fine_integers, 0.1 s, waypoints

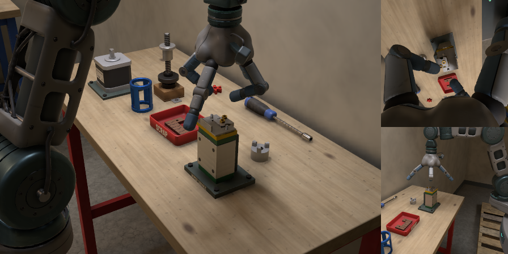R 603 22 993, 0 0 -100, -49 87 0, 35, tips 0 -25 128, 124 0 138, 0 29 129, -124 0 138. Camera 147 -634 1396, 44 75 -50, 86 -51 -1
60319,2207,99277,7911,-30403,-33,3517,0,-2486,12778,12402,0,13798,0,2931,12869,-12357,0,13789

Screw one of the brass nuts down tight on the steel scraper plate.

60448,2166,99204,11669,-29165,-33,1659,0,-1825,12717,12397,0,13786,0,2003,12711,-12329,0,13832
